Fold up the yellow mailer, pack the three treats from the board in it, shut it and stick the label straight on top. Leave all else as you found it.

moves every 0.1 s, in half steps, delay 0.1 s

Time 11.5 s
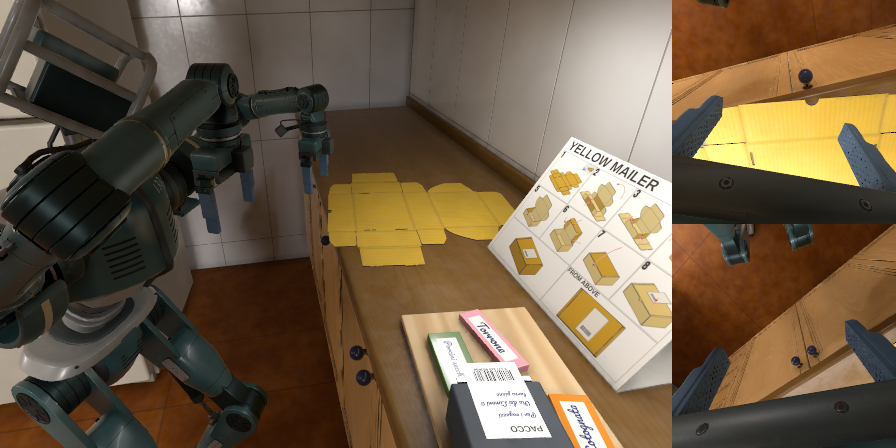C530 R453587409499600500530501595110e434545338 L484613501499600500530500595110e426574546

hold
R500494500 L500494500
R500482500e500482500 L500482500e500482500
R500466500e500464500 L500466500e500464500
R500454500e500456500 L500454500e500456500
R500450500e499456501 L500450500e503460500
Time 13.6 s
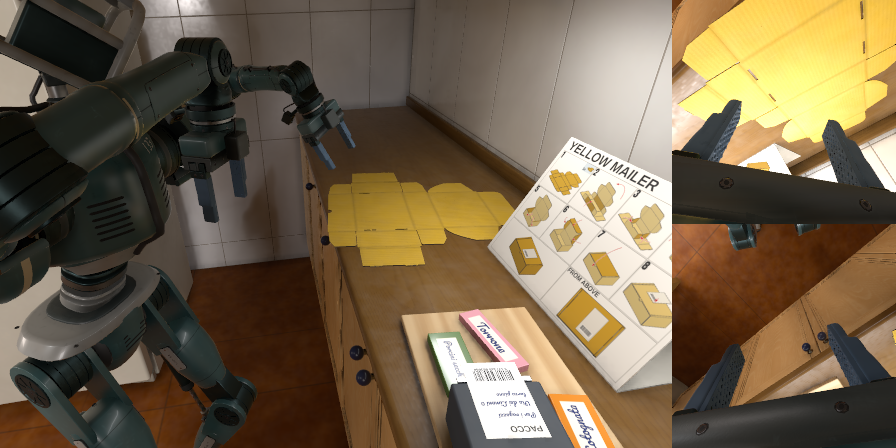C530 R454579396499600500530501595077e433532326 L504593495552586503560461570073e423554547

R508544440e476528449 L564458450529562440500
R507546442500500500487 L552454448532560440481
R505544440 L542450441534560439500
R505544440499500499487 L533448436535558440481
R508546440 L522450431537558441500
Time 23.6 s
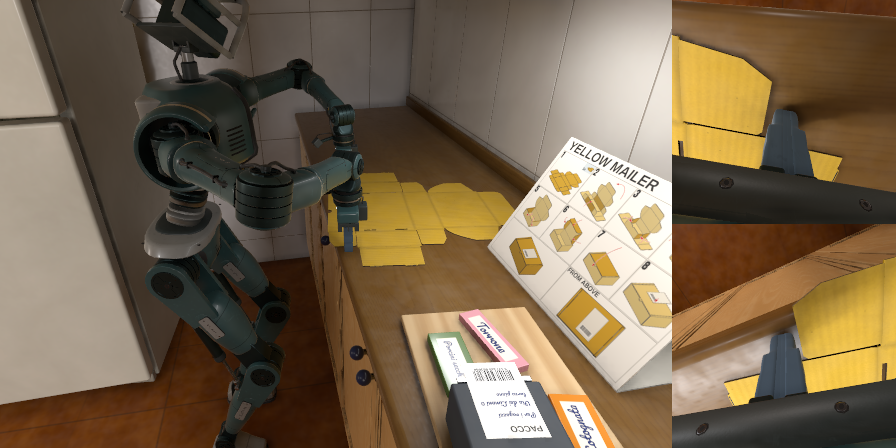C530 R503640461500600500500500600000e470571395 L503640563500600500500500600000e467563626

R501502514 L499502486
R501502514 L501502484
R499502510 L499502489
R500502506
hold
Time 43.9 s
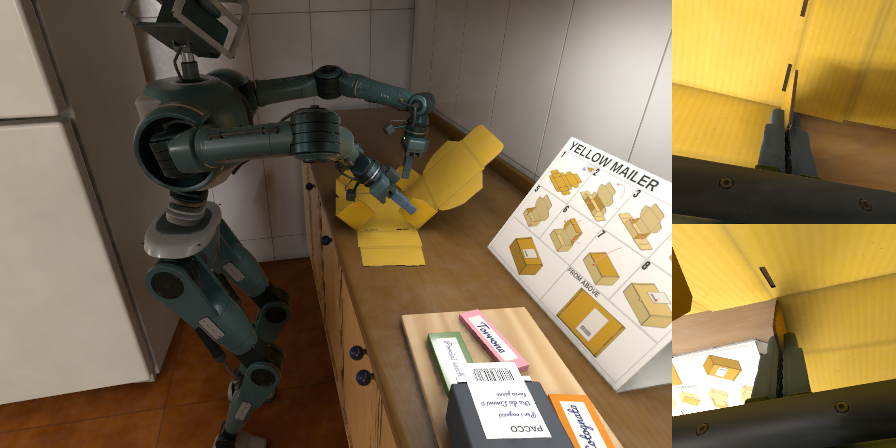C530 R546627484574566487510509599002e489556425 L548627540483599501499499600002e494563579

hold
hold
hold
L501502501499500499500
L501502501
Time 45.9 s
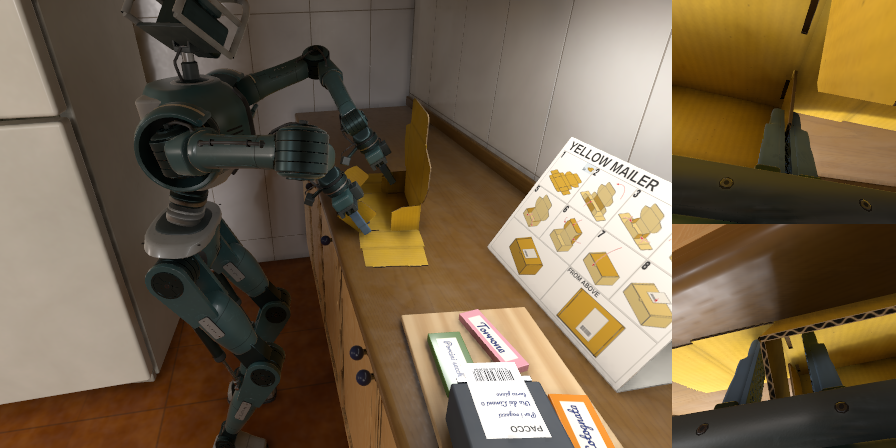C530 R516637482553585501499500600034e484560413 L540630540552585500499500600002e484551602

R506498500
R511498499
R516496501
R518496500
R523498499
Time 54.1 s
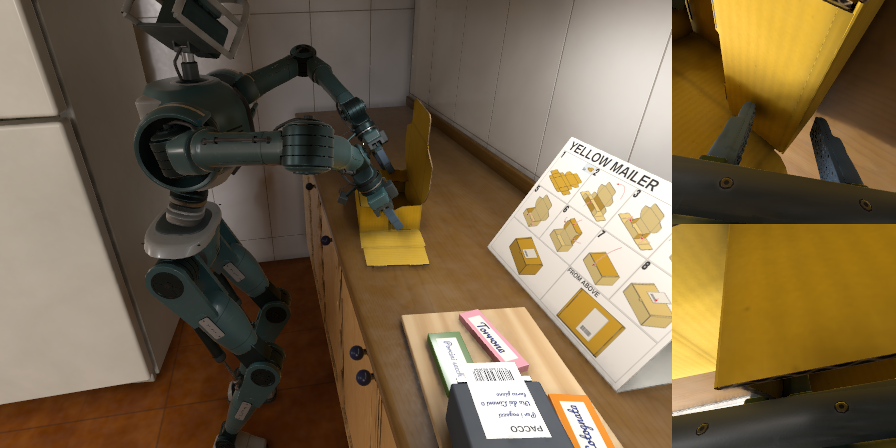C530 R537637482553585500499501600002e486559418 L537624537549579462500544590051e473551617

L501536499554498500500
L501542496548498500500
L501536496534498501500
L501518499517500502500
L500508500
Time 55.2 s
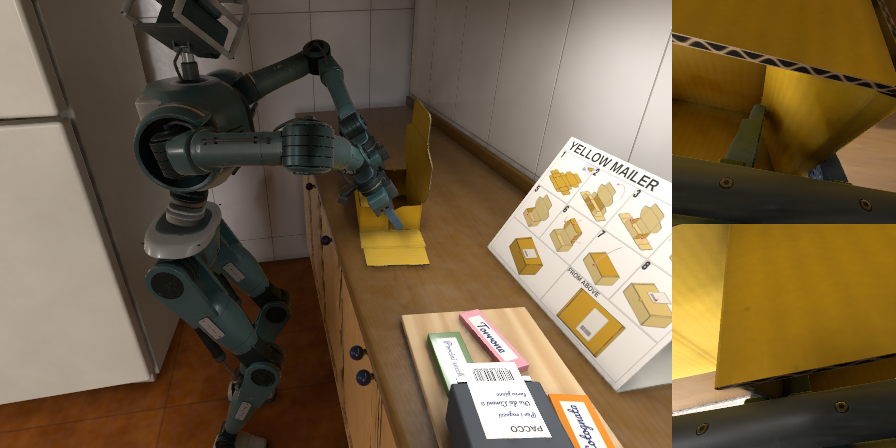C530 R537637482553585500499501600002e486559417 L537633538550586500499500600028e485547598

L501504511500500500490
L501506511501500501490
L502506510504500501490
L502506507504500501490
hold
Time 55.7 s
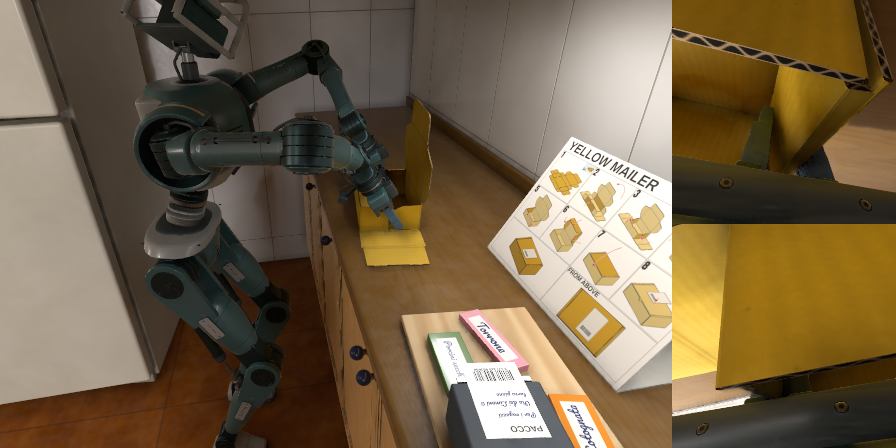C530 R537637482553585500499501600002e486559418 L537633539550586499499502600019e484547600

L500508506506500500491
L500508506506500500491
L500508506510500501500
L500510503517500502505e513506477
L500514506523500502511e516512474
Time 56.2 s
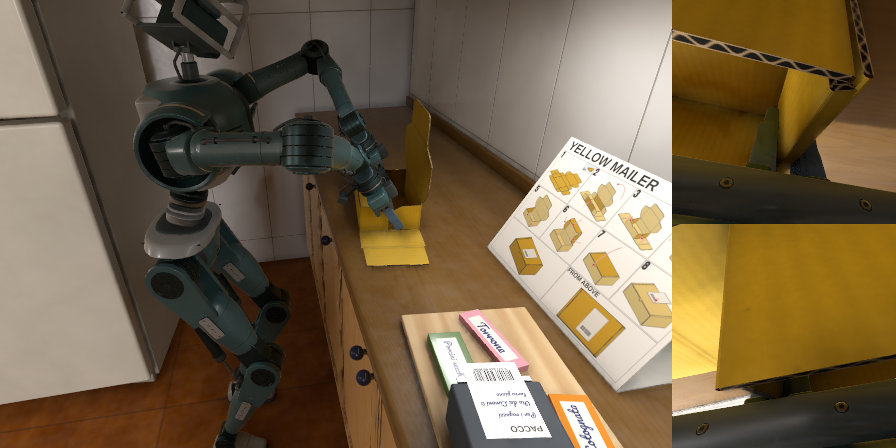C530 R537637482553585500499501600002e486559418 L537633540551586501499499600012e484547599

L500518506526500501500
L503516503518500500500
L500520500
L500530500
L500540503e510530495
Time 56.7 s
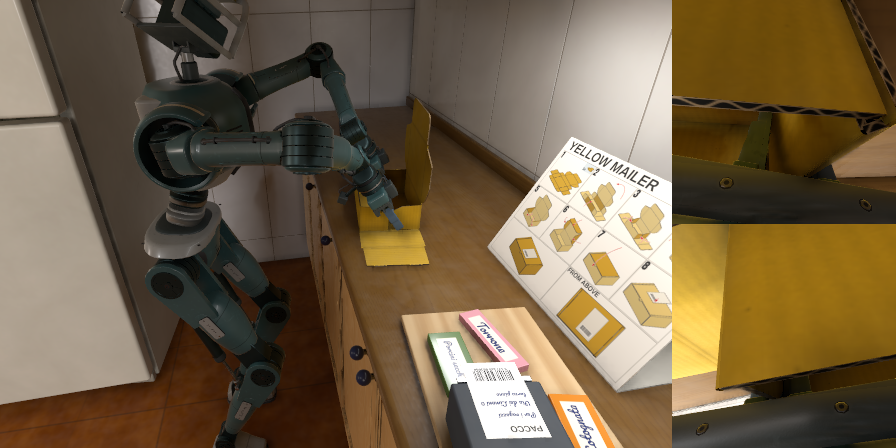C530 R537637482553585500499501600002e486559418 L537635541550586513500485599023e487549594

L500542503e511534494
L500540503e510530495
L501538501503498497500
hold
L503528503
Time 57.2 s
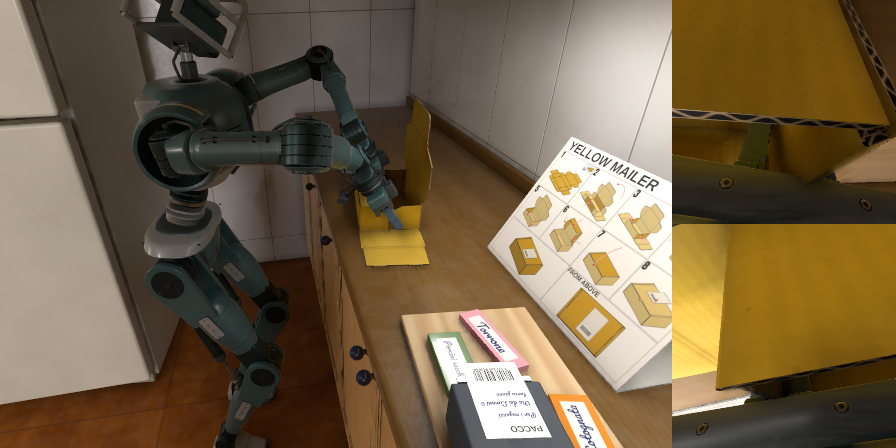C530 R537637482553585500499501600002e486559418 L537637540548587512500486599023e487551595

L503514503e503516503
L504504501498498493495
L504498498490498493500
L504496496484498494490
L503498497481500494500
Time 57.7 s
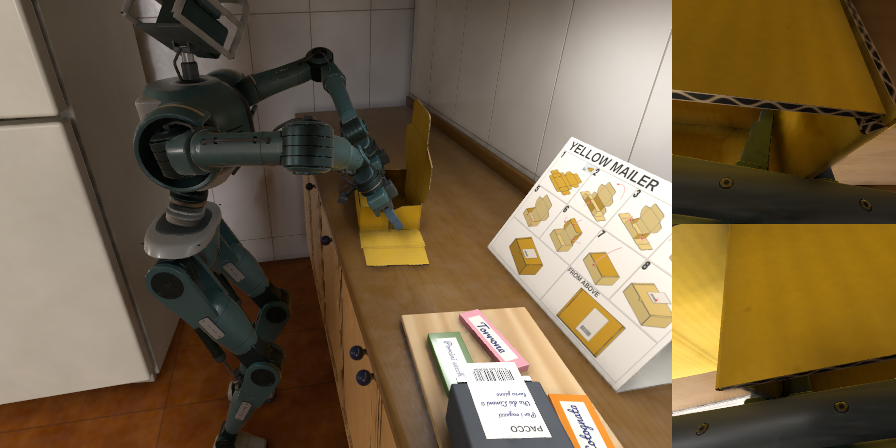C530 R537637482553585500499501600002e486559417 L537636540547588508499491600018e486553599

L503500497484502494500
hold
hold
L503502500501500499497
L501502501501500499494
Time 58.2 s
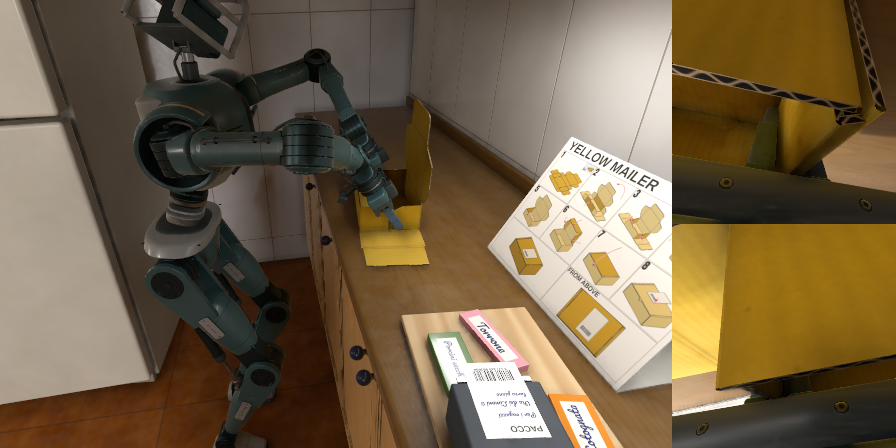C530 R537637482553585500499501600002e486559418 L537635540549587500499500600012e484554602

L503502500500500497494
L501502499500500497495
L501502499500500497495
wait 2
R500506500503500500523
hold
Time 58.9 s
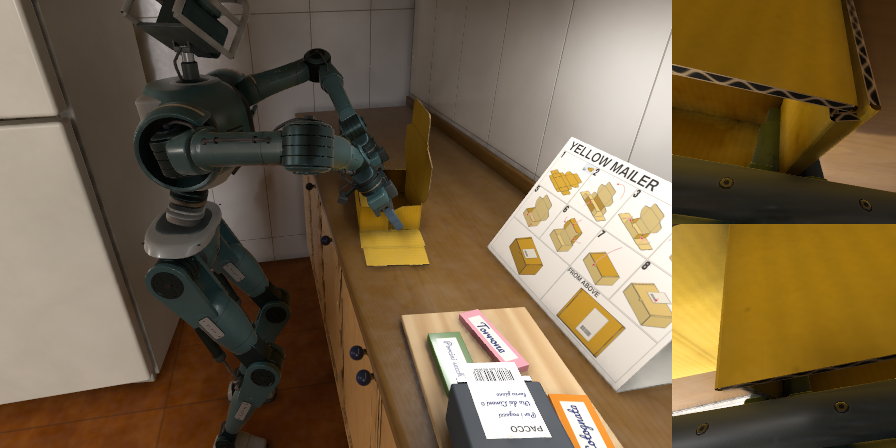C530 R537637482553585500499501600002e486559418 L537635540549587501499500600009e484554602

hold
hold
hold
hold
R501484499499500501500
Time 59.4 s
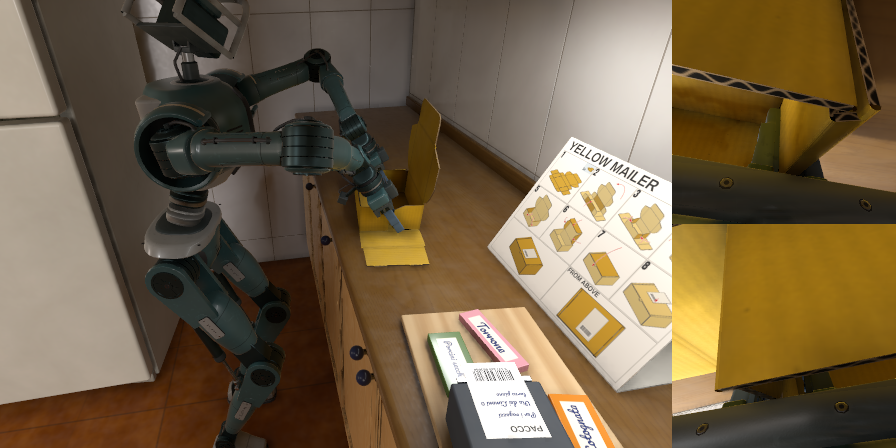C530 R537638482553585501500500600025e486559417 L537635540549587501499500600009e484554602

R501444499500500506500
R503412497500500508500
R500404494502500510497
R500424479515504513490
R502458450535510518500
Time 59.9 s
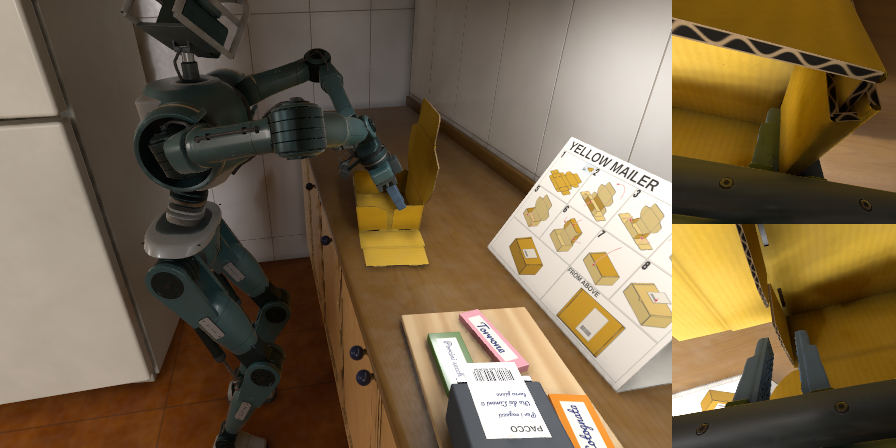C530 R537618480545589504501495600015e481550412 L537635540549587500499500600009e485554602

R500486428549514520493
R500500422555516520500
R500508422558516520493
R500514419556516521500
R500524419554514521500 L501502501496500499500
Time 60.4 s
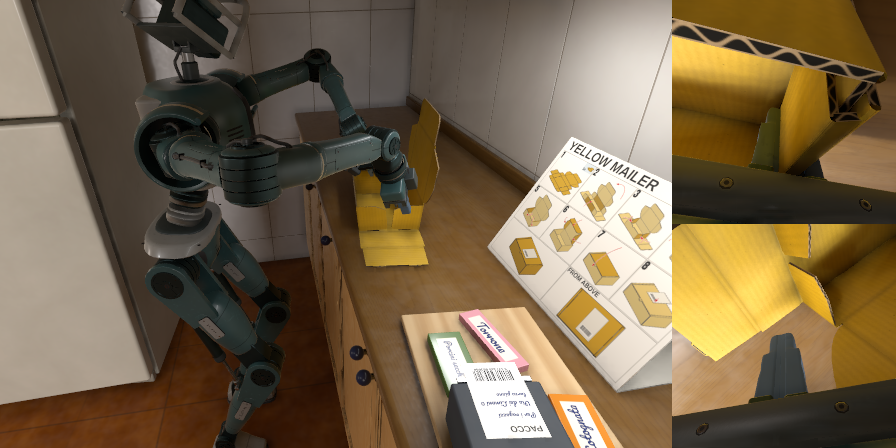C530 R538618459530585543521450584000e462563389 L537635540549587500500500600009e484554602

R499532424551512521500 L501502501489500498500
R499538424551510521500 L502502504480500498500
R499542424551510521500e478540488 L502502504474500499500
R498532442539508516500 L502502504473500497500
R501514474517502508500 L502502504476500497500
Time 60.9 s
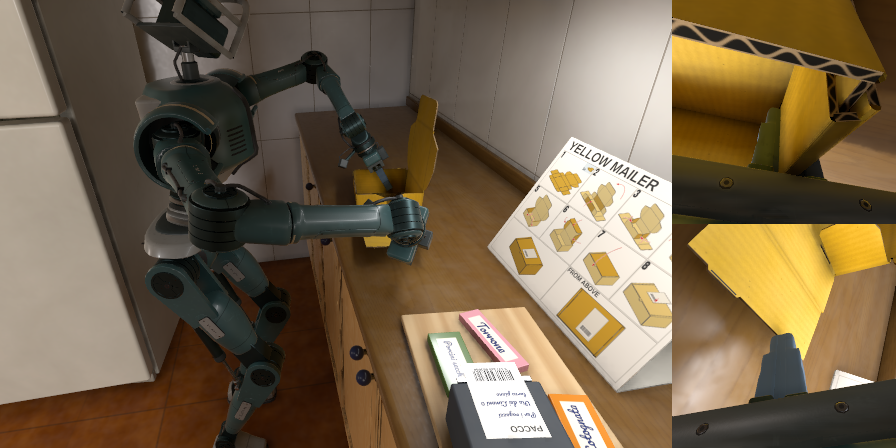C530 R537627439521564574541425552000e454575384 L537635540549586485500518598009e480557611

R501510514 L502502504481498497500
R501518550
R501526568 L501502501499500499500
R502530572 L501502499501500499500
R500522557 L501502499508500497500
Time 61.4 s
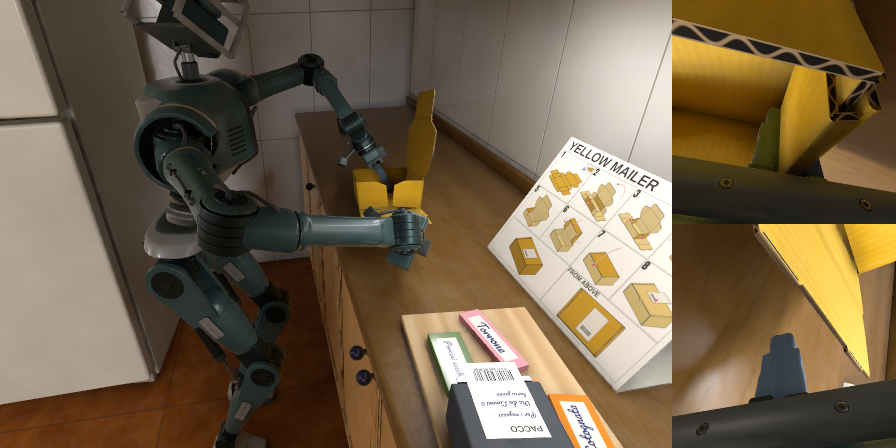C530 R537632451520563575541425552000e458577386 L537635541549584479499525597009e478558614

R500510527 L503502497518500498500
L501502496527500497500
L501502496527500497500
R499490510 L501504496523500499500
R500474530497498497500 L501504499518500498500
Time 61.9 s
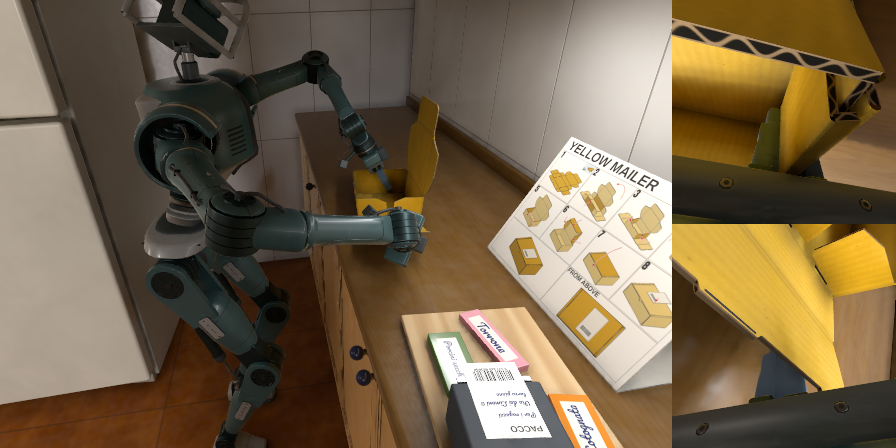C530 R537634455520563575541425552000e459578387 L537635540549587495499507600009e482555607

R501462544491492492500
R501462547484486485500e520466510
R500464545476480481500
R498466547472476477500 L501502501501500499500
R498470550470474476500
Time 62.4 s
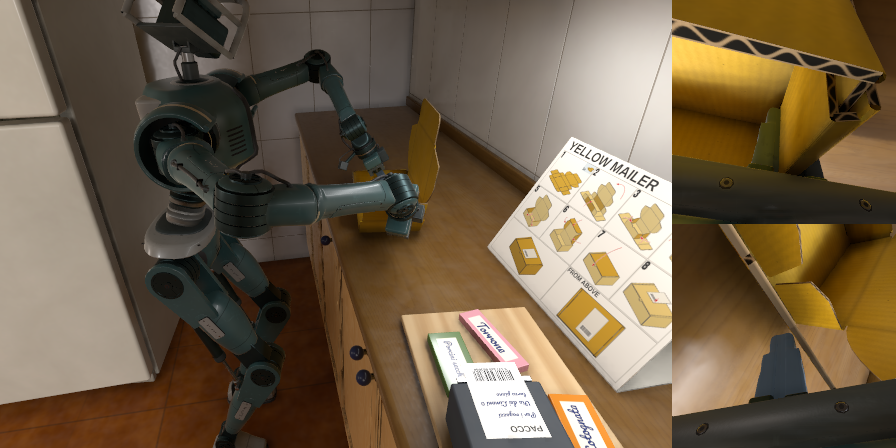C530 R537623467520572567522430569000e464569390 L537635540549587500500500600009e484554603

R498470550473476479500
R500468545478480483510
R499466540485488487500
R500470533489496488521
R502482528495504488500 L501502499
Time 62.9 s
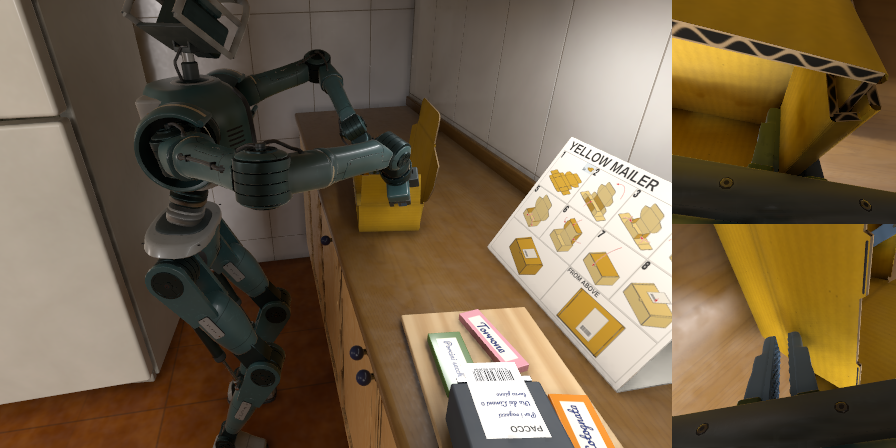C530 R537615478522580556501442582014e470563395 L537635540549587500499501600009e484554603

R500500530501508487520
R500518530502510486500
R500532527499512483521
R500544518493514481500
R498548509482512481500e520486523
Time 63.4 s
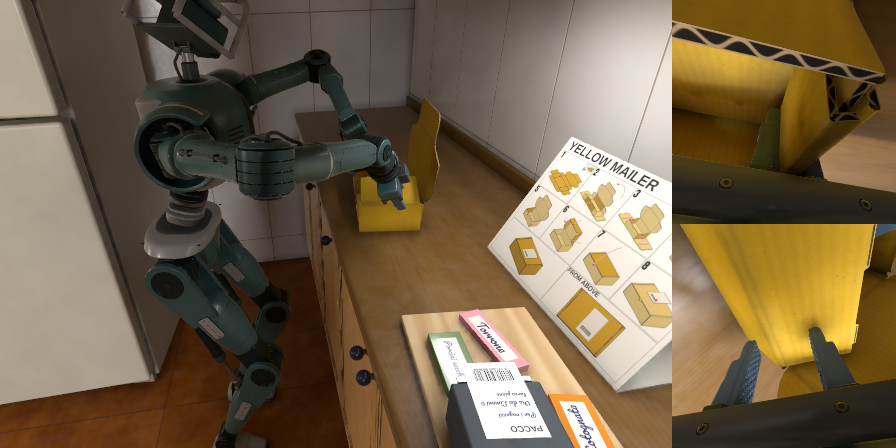C530 R537620485541576550500445584053e472559398 L537635540549587501499500600009e484554603

R497550500464508486492
R498546496451506491487
R500538497445502496500
R501538501446500500500
R502542504452500503500
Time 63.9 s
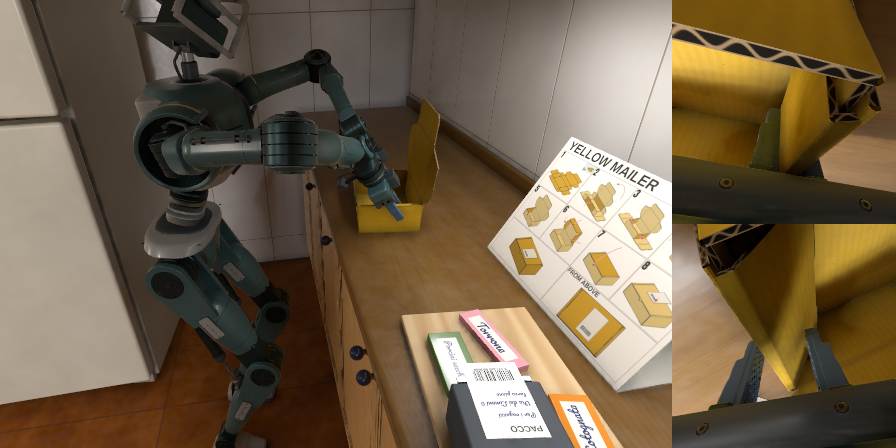C530 R537629485551584518499479598040e480555409 L537635540549587500499500600009e485554603

R502534504465502503500
R500520503
R499510501496500502500
hold
hold
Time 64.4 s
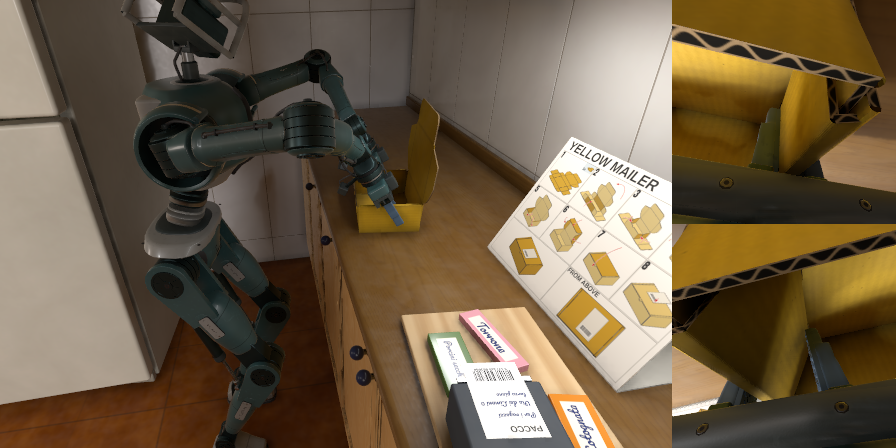C530 R537634486551586500500500600040e487553422 L537635540549587500499500600009e484554603

hold
R501504496501500501490
R501504490501500501490
R499502486501500501479
R501502487501500501490
R500502492500500500490
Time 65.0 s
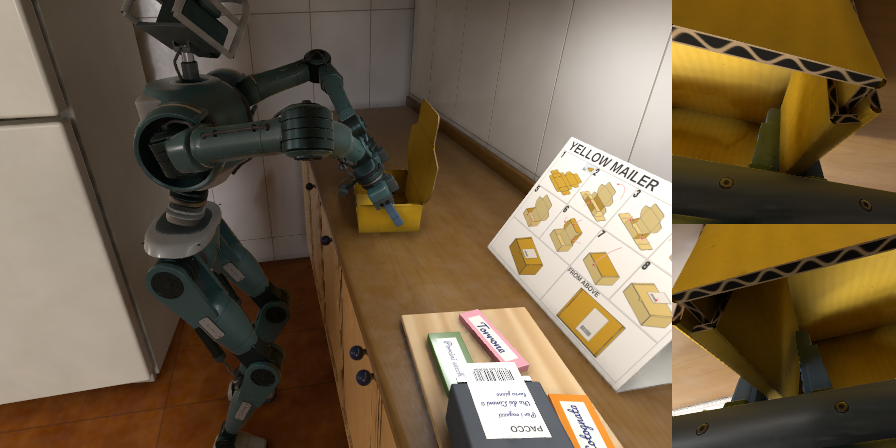C530 R537634483550587501499499600022e486553419 L537635540550587500499500600009e484554603

R500504492499500501490
hold
hold
hold
R501506499497500500493
